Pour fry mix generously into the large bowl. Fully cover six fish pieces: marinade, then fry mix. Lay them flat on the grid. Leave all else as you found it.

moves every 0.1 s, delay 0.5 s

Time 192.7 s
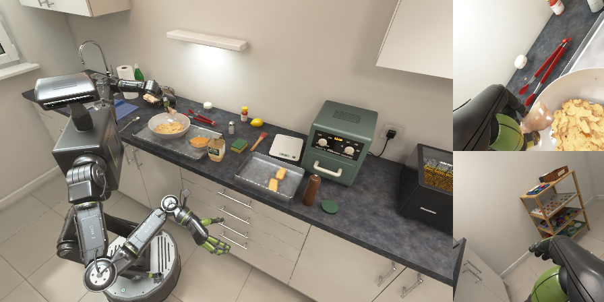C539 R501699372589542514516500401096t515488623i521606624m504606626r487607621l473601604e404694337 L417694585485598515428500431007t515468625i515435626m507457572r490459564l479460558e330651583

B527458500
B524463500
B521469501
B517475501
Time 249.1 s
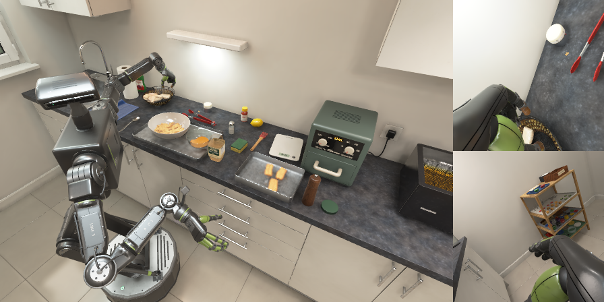C539 R494699381589542514516500401096t515488623i521606624m504606626r487607621l473601604e402694340 L400680648466593516418479446030t515485624i515422625m506457574r490459566l479461559e339654589

B477535500
B481529499
B486522499
B491515500
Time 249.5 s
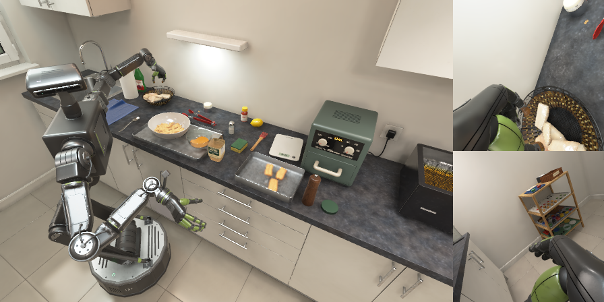C539 R474699400589542514516500401096t515488623i521606624m504606626r487607621l473601604e382694359 L381680668466593516418479446030t515485624i515422625m506457574r490459566l479461559e319654609

B495508500
hold
hold
hold
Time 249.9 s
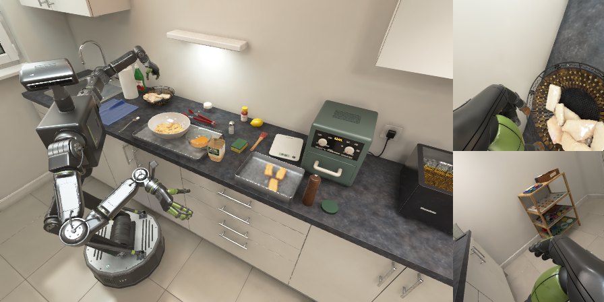C539 R461698413590542514516500401096t515488623i521606624m504606626r487607621l473601604e368694373 L368680680466593516418480446030t515485624i515422625m506457574r490459566l479461559e306654623

hold
hold
hold
hold
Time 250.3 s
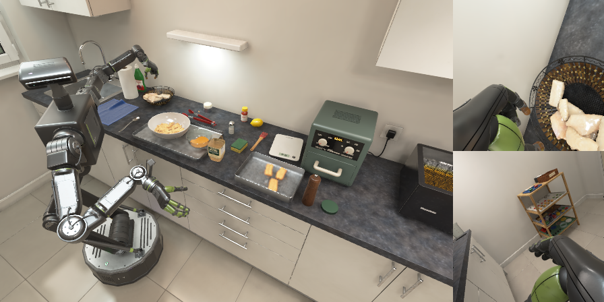C539 R459699415589542514515500401096t515488623i521606624m504606626r487607621l473601604e364694376 L366679682466593516418480446030t515485624i515422625m506457574r490459566l479461559e302654626

hold
hold
hold
L495504506496500496500
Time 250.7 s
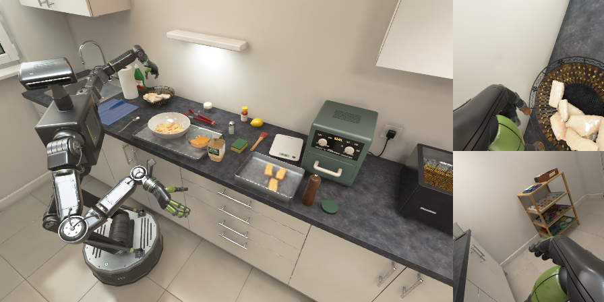C539 R459699415589543514516500401096t515488623i521606624m504606626r487607621l473601604e365694377 L367680682466593516418479446030t515485624i515422625m506457574r490459566l479461559e302654626

L490510514492500492500
L486515520490500490500
L485518522488500488500
L486517521489500489500
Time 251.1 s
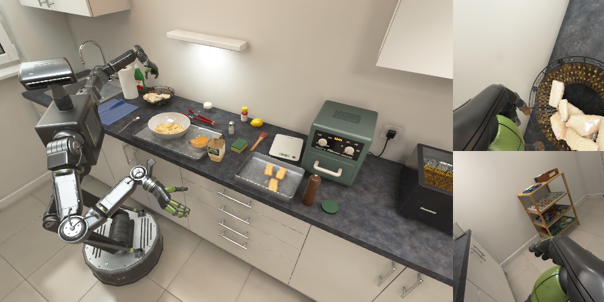C539 R459699415589542514516500401096t515488623i521606624m504606626r487607621l473601604e365694377 L367680682466593516418479446030t515485624i515422625m506457574r490459566l479461559e302654626

L489512516492500491500
L494505508496500494500
L498500502499500498500
hold
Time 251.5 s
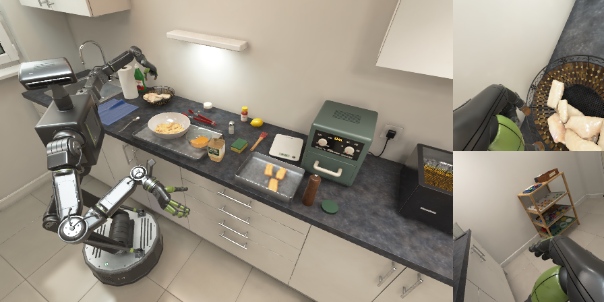C539 R459699415589542514516500401096t515488623i521606624m504606626r487607621l473601604e365694377 L363685689477597504416482449030t515485624i515422625m506457574r490459566l479461559e301654626

L500499498
hold
hold
hold
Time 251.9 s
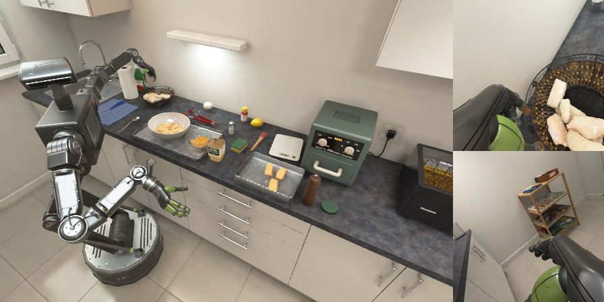C539 R459699415589542514516500401096t515488623i521606624m504606626r487607621l473601604e365694377 L359690695488599493414487450030t515485624i515422625m506457574r490459566l479461559e303654626

L501499499501499500500t500499500i500501500
L509505496506492500500t500497500i500503500
L518512493511485499500t501492499i501508499m500500498r500500498l500500499
L526516490515480497500t500498500i500502500m499500500r500501500l500501500
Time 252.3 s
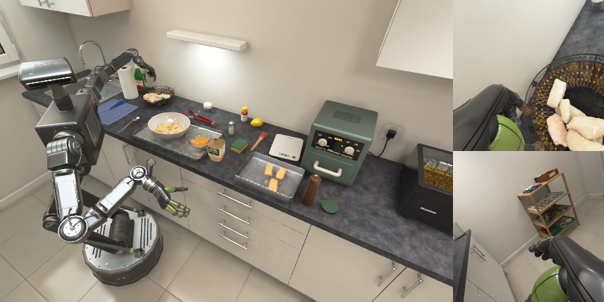C539 R459699415589543514516500401096t515488623i521606624m504606626r487607621l473601604e365694377 L359691694488599493414486450030t515485624i515422625m506457574r490459566l479461559e304654626

L530519488517477497500t500494499i500506499m500500499r500500499l500500499
L532521488518476497500t500502501i500497501m500500501r500500501l500500501
L533520489518476496500
L531518490517478496500r500500501
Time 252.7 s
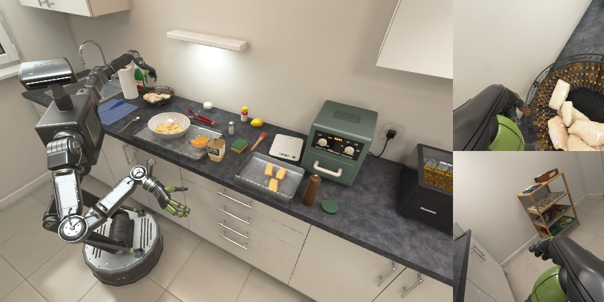C539 R459699415589542514516500401096t515488623i521606624m504606626r487607621l473601604e365694377 L362693694488599499419490443028t515483624i515424625m506457574r490459566l479461559e301654626

L525515492514481497500t500501500i500499500
L514507496508489498500
L503501499503496499500
hold
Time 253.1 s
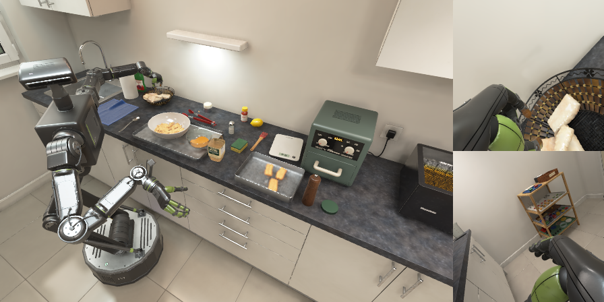C539 R459699415589542514515500401096t515488623i521606624m504606626r487607621l473601604e365694377 L375702690489597521442511419023t515479624i515427625m506457574r490460565l479461559e297655625

hold
L499498499
hold
hold
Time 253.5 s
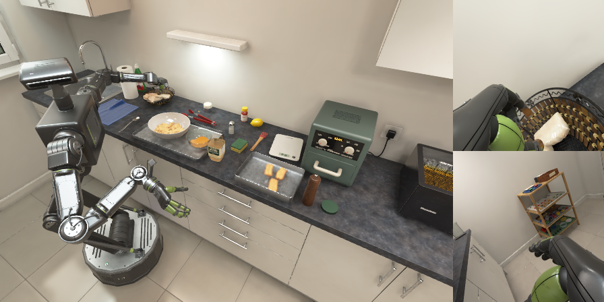C539 R460699415589543514516500401096t515488623i521606624m504606626r487607621l473601604e365694377 L384707688487593535461528412026t515481625i515425626m506457574r490460566l479461560e308656627

hold
L500509501
L500519502
L500521503
